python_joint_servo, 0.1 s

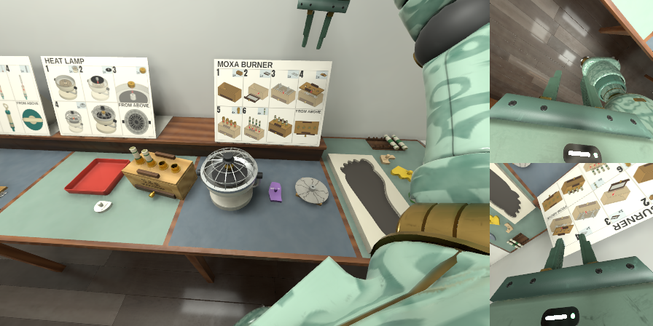R joints 137 53 -95 61 143 -145 -65, 545 -497 424, 20 -18 -96, 80 60 6, 29. L joints 1 118 19 122 148 -100 56, 385 365 260, 0 2 -100, -20 -98 -1, 38. Torso joints 267. Base. Head -32 45. Camera 165 -43 504, 61 -37 -70, -52 -85 0
right.servo_j([2.394, 0.919, -1.658, 1.062, 2.489, -2.525, -1.134])
right.gripper.move(0.029)
left.servo_j([0.018, 2.055, 0.336, 2.123, 2.577, -1.744, 0.978])
left.gripper.move(0.038)
torso.move(0.267)
base.move(0.000, 0.000, 0.000)
head.move(-0.551, 0.780)

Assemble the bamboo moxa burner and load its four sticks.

right.servo_j([2.341, 1.007, -1.522, 1.102, 2.325, -2.488, -1.380])
head.move(-0.549, 0.780)
